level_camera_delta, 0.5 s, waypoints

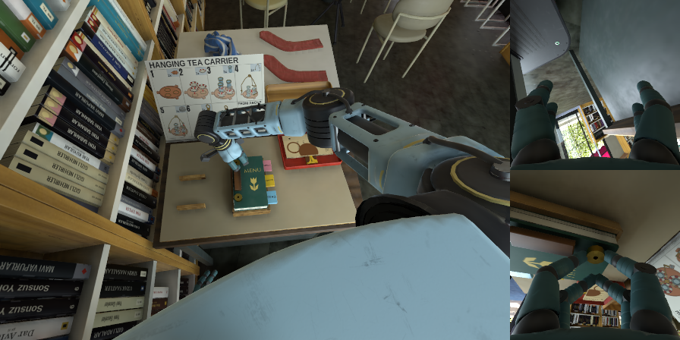R -51 652 411, 32 94 13, -38 0 93, 18, tips 18 -16 130, 19 18 131, -19 5 127, -19 -4 126. L -137 880 11, 52 66 54, -30 -46 84, 112, tips 19 66 131, 19 -66 131, -19 -66 131, -19 66 131. Base. Head -27 60. Camera 1530, 0 87 50, 100 0 0

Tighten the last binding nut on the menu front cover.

R501499492501560500485t500526487i500459473m500473481r500526481 L500500500500500500500 B500500500 E500499
